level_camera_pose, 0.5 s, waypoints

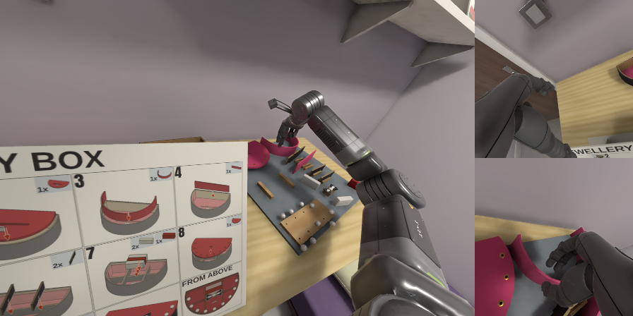R 249 312 582, 0 100 0, 23 0 97, 22, tips 15 28 124, 23 65 125, 6 66 125, -10 40 66, -21 39 60. L -282 -19 137, 0 100 0, 60 0 -80, 96, tips 15 12 123, 23 -106 124, 6 -106 125, -10 -40 67, -21 -39 60. Base. Head -38 22. Camera 387, 12 59 80, 98 -20 0
R562578396500600500523500597022t500500500i500500500m500500500r500500500l500500500 L429495284500600500560500420096t500500500i500500500m500500500r500500500l500500500 B500500500 E500500

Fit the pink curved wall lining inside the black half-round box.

R562582396500600500523500597022 Li499500500
